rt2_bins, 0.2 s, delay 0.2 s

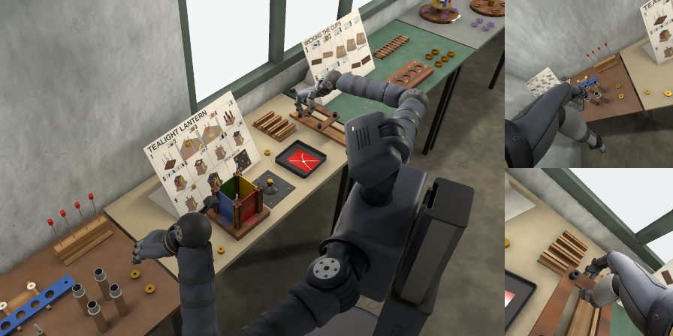R 467 -639 101, 0 0 -100, 96 -29 0, 22, tips 15 27 124, 24 64 125, 6 64 125, -10 43 56, -22 42 51. L 443 343 347, 0 0 -100, -100 0 0, 96, tips 15 12 123, 21 -106 124, 4 -106 125, -13 -107 122, -28 -104 102. Base. Camera -26 826 1287, 32 -64 -70, -90 -45 0

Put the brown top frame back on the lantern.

0 133 156 139 128 128 128 235 128 128 128 128 128 128 128 128 128 128 128 128 128 128 128 128 128 128 128 128 128 0 128 128 128 128 128 128 128 128 128 128 128 128 128 128 128 128 128 128
